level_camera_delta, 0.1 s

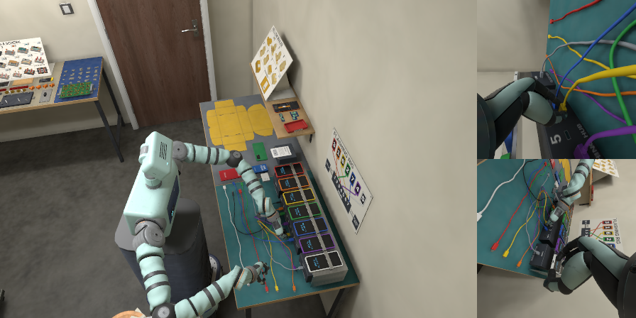R 70 1411 596, 55 82 -17, 30 0 95, 11, tips 15 23 91, 14 56 92, 6 37 63. L 190 1589 893, 58 81 9, -15 0 99, 5, tips 12 -27 104, 13 -50 105, 5 -38 53. Base. Camera 1635, -3 75 67, 100 3 0

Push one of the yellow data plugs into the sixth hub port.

R500500500500500500499t500500500i500499500m500500500 L503499501500499499495t501490497i501509497m500500501
